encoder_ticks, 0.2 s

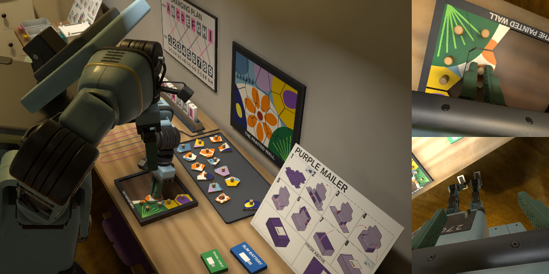R joints 3 136 59 123 147 -91 63, 256 -201 1294, 0 0 -100, 0 -100 0, 110. L joints 85 51 -101 121 80 -73 -88, 295 198 842, -25 -9 -96, -36 93 1, 11. Torso joints 483. Base. Camera 188 -1056 1873, 19 82 -54, 97 -22 0
2084,3590,2714,3446,3721,1012,2766,110,3017,2629,894,3430,2957,1213,1051,11,483,0,0,2048

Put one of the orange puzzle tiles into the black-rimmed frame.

2084,3590,2714,3446,3721,1012,2766,110,3013,2626,892,3430,2952,1215,1055,7,483,0,0,2048
